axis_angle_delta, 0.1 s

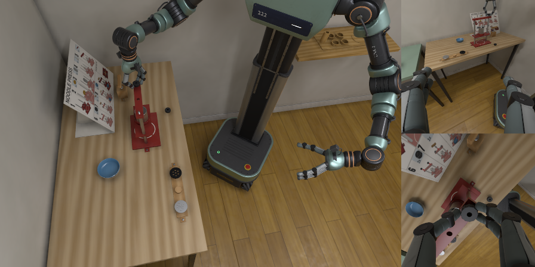R 470 -467 272, -1 0 -100, -99 17 1, 26, tips 0 -22 145, 12 21 147, -12 21 147. L 445 301 255, 29 -86 -41, -96 -27 -11, 126, tips 0 75 145, 12 -74 147, -12 -74 147. Base. Camera 1066 151 1152, -49 -23 -84, -49 87 5

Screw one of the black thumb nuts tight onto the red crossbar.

right position: 0.0 -0.1 0.0; rotation: -0.03 -0.09 -1.00 4.5; gripper: 2.0; thumb: 0.0 0.4 0.0; index: 0.0 -0.5 0.0; middle: 0.0 -0.1 0.0
left position: 0.0 0.0 0.0; rotation: 0.34 0.94 0.01 0.1
base: 0.0 0.0 0.0
